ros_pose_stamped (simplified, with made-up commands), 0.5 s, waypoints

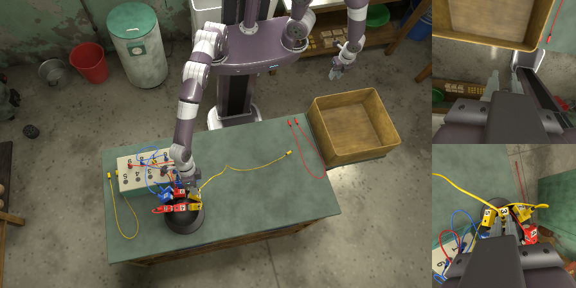R 632 -382 246, 38 11 -92, 92 -12 37, 11. L 209 373 250, 0 -2 -100, -1 -100 2, 26. Base. Camera 974 -369 1446, -40 9 -91, 20 98 1
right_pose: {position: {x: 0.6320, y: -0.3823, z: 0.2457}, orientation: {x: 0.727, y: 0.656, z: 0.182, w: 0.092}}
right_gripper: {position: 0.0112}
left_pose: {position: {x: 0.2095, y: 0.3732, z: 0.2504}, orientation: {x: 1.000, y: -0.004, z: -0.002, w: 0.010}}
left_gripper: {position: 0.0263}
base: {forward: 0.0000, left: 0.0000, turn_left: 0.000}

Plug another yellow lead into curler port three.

right_pose: {position: {x: 0.6330, y: -0.3856, z: 0.2428}, orientation: {x: 0.726, y: 0.658, z: 0.178, w: 0.097}}
right_gripper: {position: 0.0261}
left_pose: {position: {x: 0.2097, y: 0.3731, z: 0.2505}, orientation: {x: 1.000, y: 0.000, z: -0.004, w: 0.008}}
base: {forward: 0.0001, left: 0.0003, turn_left: 0.001}
